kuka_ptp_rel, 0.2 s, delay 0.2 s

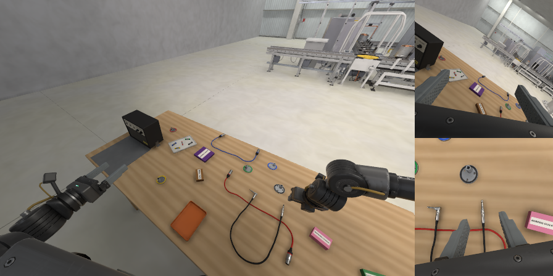R joints 86 42 -112 114 -62 -34 -13, 516 -286 152, 37 -4 -93, -15 -99 -2, 50. L joints -44 29 45 143 -25 -8 -105, 366 427 348, 98 -17 -7, -13 -93 34, 110. Torso joints 909. Base. Camera 132 20 764, 74 19 -65, 24 -97 0

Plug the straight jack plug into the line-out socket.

R: PTP_REL {A1 -1.80, A2 -1.23, A3 -0.42, A4 -4.63, A5 1.87, A6 1.48, A7 -0.36}
R: GRIP(47.0)
L: PTP_REL {A1 -0.08, A2 0.09, A3 0.13, A4 0.16, A5 0.02, A6 -0.09, A7 0.19}
SET_torso({t1 -0.9})
